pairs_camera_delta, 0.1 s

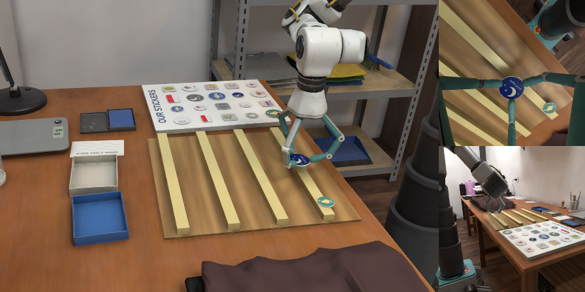R 179 52 1143, -6 87 50, 46 47 -76, 44, tips 0 -27 166, 25 15 167, -24 14 166. Base. Camera 636, 6 -86 -50

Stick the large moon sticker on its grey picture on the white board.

position x=-35 y=-31 z=+46 rotation rx=+0.0 ry=-0.4 rz=-0.4 grip=-15 thumb thumb_x=+0 thumb_y=+10 thumb_z=-4 index index_x=-13 index_y=-7 index_z=-6 middle middle_x=+12 middle_y=-7 middle_z=-6 | base forward=+0 left=+0 turn_left=+0.0
